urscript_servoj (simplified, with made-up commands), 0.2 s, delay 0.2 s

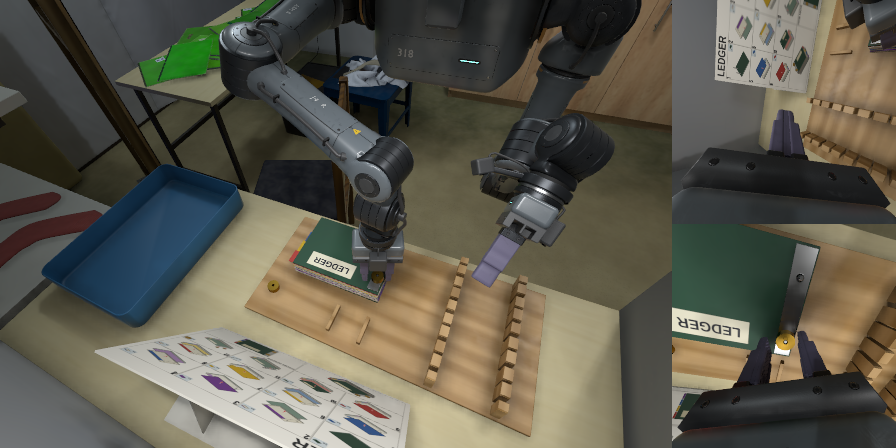R joints 92 5 -109 87 -71 3 149, 459 13 77, 0 0 -100, -39 92 0, 39. L joints 10 -6 -6 135 35 -100 57, 505 196 260, 72 -25 -65, -67 0 -74, 0. Torso joints 411. Base. Camera 817 141 704, -55 -33 -77, -43 90 -7
right: servoj([1.5986, 0.0901, -1.9015, 1.5102, -1.2440, 0.0449, 2.5974])
right: rq_move(150)
left: servoj([0.1832, -0.1069, -0.1072, 2.3637, 0.6098, -1.7440, 0.9912])
left: rq_move(255)
set_torso([0.411])
set_base([0.000, 0.000, 0.0000])

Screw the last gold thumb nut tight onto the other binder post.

right: servoj([1.6830, 0.2237, -1.9714, 1.5774, -1.1931, 0.1031, 2.3080])
left: servoj([0.1833, -0.1064, -0.1077, 2.3642, 0.6095, -1.7443, 0.9922])
